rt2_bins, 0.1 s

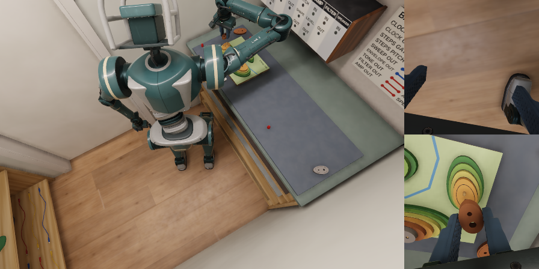R 411 -302 937, 8 -7 -99, 63 77 0, 28. L 153 362 340, 0 1 -100, 0 -100 -1, 110. Base. Camera -533 -182 1773, 38 5 -92, -6 -99 -8

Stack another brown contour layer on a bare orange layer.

0 128 128 126 128 128 128 217 128 128 128 128 128 128 0 128 128 128
